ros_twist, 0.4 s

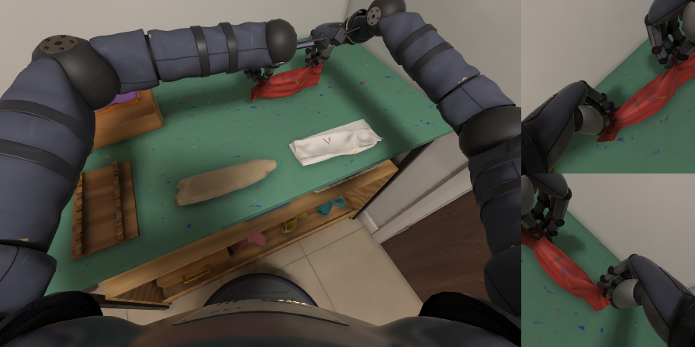R 743 -153 870, 17 13 -98, 78 58 21, 0, tips 16 45 122, 28 52 125, 3 51 125, -12 47 122, -28 49 109. L 674 -9 870, 21 5 -98, -95 -24 -21, 0, tips 16 -45 122, 25 -54 126, 3 -53 126, -13 -47 121, -28 -49 110. Base. Head 0 58. Camera 120 0 1260, 53 0 -85, 0 -100 0

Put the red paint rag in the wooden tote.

right_twist: {linear: {x: -0.064, y: -0.029, z: -0.071}, angular: {x: -0.05, y: 0.12, z: 0.00}}
right_gripper: {position: 0.000}
right_thumb: {thumb_x: 0.000, thumb_y: 0.000, thumb_z: 0.000}
right_index: {index_x: 0.000, index_y: 0.000, index_z: 0.000}
right_middle: {middle_x: 0.000, middle_y: 0.000, middle_z: 0.000}
right_ring: {ring_x: 0.000, ring_y: 0.000, ring_z: 0.000}
right_little: {little_x: 0.000, little_y: 0.000, little_z: 0.000}
left_twist: {linear: {x: -0.064, y: -0.031, z: -0.072}, angular: {x: -0.06, y: 0.11, z: 0.00}}
left_gripper: {position: 0.000}
left_thumb: {thumb_x: 0.000, thumb_y: 0.000, thumb_z: 0.000}
left_index: {index_x: 0.000, index_y: 0.000, index_z: 0.000}
left_middle: {middle_x: 0.000, middle_y: 0.000, middle_z: 0.000}
left_ring: {ring_x: 0.000, ring_y: 0.000, ring_z: 0.000}
left_little: {little_x: 0.000, little_y: 0.000, little_z: 0.000}
cmd_vel: {linear: {x: 0.000, y: 0.000}, angular: {z: 0.000}}
head: {pan: 0.00, tilt: 0.00}
